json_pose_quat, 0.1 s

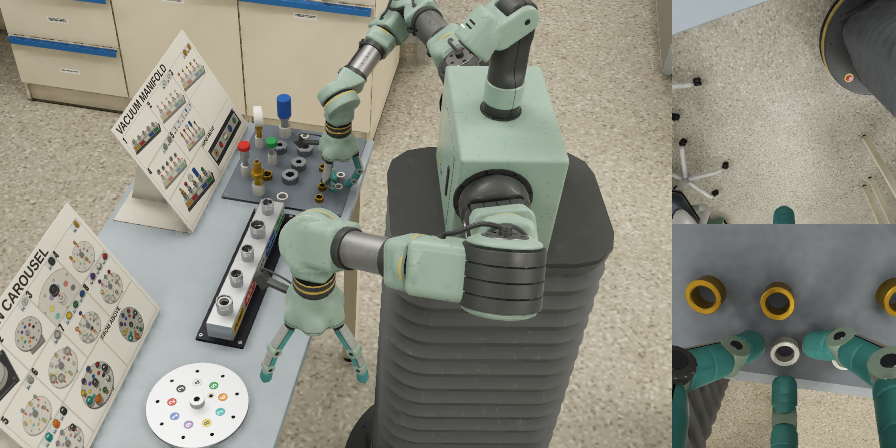R 292 -380 880, 0 0 -100, -54 -84 0, 29, tips 0 -23 147, 20 11 147, -19 11 147. L 326 358 1162, 0 0 -100, 0 -100 0, 142, tips 0 82 147, 71 -41 147, -71 -41 147. Base. Camera 298 1178 2190, 0 -73 -68, -100 -1 1
{"right": {"position": [0.292, -0.380, 0.880], "rotation": [0.000, 0.959, -0.282, -0.002], "gripper": 0.029, "thumb": [0.000, -0.023, 0.147], "index": [0.020, 0.011, 0.147], "middle": [-0.019, 0.011, 0.147]}, "left": {"position": [0.326, 0.358, 1.162], "rotation": [0.001, 1.000, 0.001, 0.000], "gripper": 0.142, "thumb": [0.000, 0.082, 0.147], "index": [0.071, -0.041, 0.147], "middle": [-0.071, -0.041, 0.147]}, "base": [0.000, 0.000, 0.000]}

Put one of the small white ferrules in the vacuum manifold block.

{"right": {"position": [0.292, -0.380, 0.872], "rotation": [0.001, 0.960, -0.282, -0.001]}}
